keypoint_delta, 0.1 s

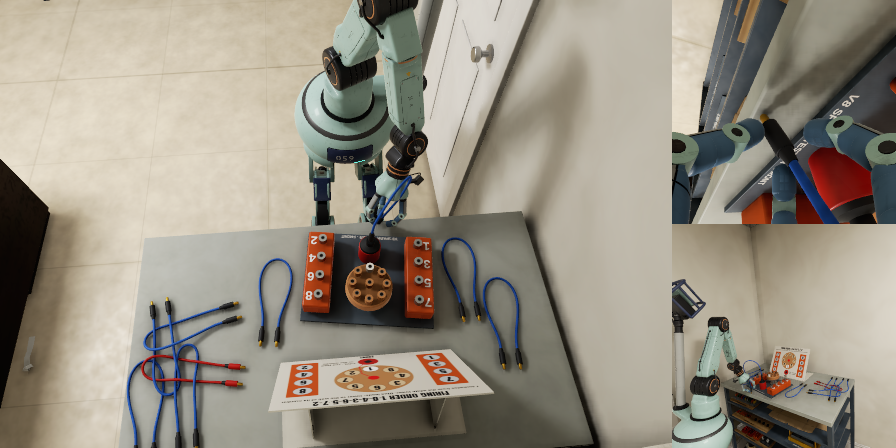R 122 1172 675, -21 90 -37, 2 -38 -93, 32, tips 0 -24 147, 21 12 146, -21 12 146. Base. Camera 1213, 0 87 49, 100 0 0

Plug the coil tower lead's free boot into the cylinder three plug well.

R500500498501498494501502506t500505500i496498500m504498500 B500500500
